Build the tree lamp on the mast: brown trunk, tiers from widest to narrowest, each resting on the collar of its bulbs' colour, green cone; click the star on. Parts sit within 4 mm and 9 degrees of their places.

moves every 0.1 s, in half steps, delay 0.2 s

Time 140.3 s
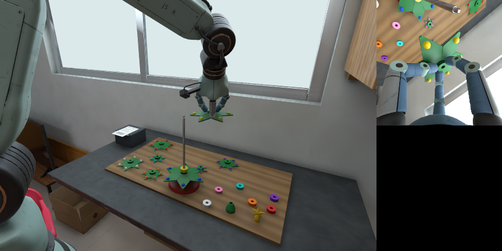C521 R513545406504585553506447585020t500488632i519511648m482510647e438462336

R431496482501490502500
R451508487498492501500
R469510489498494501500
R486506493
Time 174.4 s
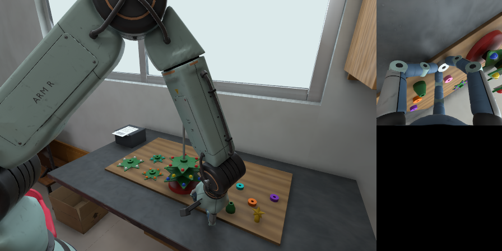C521 R515614374496586551493449586021t500488632i520511648m481510647e478484339

hold
hold
R500498500
R500492500
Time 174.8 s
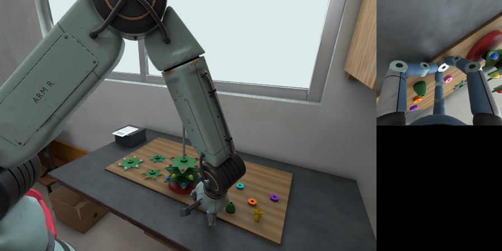C521 R515614374496586551493449586020t500488632i519510648m482510647e478484339

R500478500
R499464503
R496444506
R492428512
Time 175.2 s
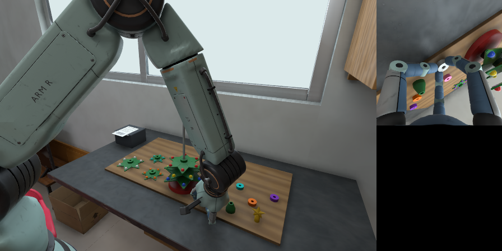C521 R515611374496586551493449586020t500488632i519510648m482510647e475481338

R490412517
R485402522500502500500
R483398525
R480400530
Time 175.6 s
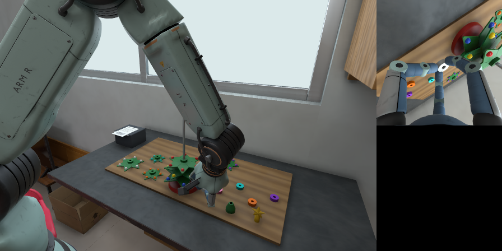C521 R514594377496586551494449586020t500488632i519510648m482510647e460471337

R479402533
R478404534502502499500
R477402536
R473402538501502502500
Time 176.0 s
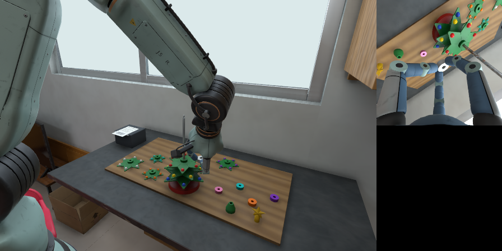C521 R509572383497586551494449586020t500488632i519510648m482510647e443463335

R470406541501504502500
R468410542501504502500
R468426542500504500500
R469446540500504500500
